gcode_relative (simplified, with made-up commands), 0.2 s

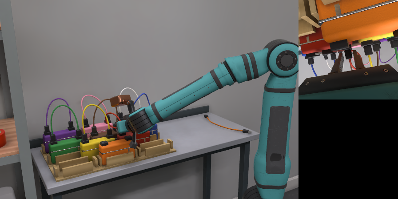R 618 225 125, 85 -30 -44, 33 94 0, 30. Base. Camera -441 1145 645, 67 -69 -27, -72 -69 -3

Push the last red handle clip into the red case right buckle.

G91 G1 X-2.5 Y1.9 Z1.7 A0.2 B0.3 C0.0 S29.7
